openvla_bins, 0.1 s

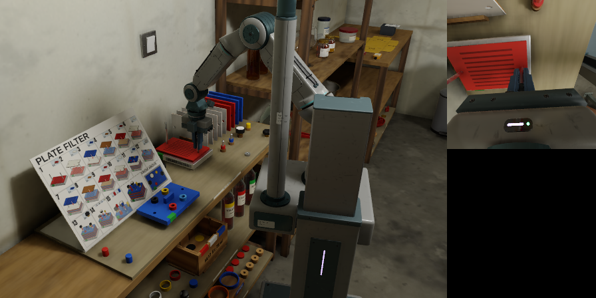R -99 -13 1585, 0 87 49, 87 24 -43, 8. Base. Camera 833, 0 -88 -48

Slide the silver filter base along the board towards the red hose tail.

132 129 126 128 128 128 0 128 128 128
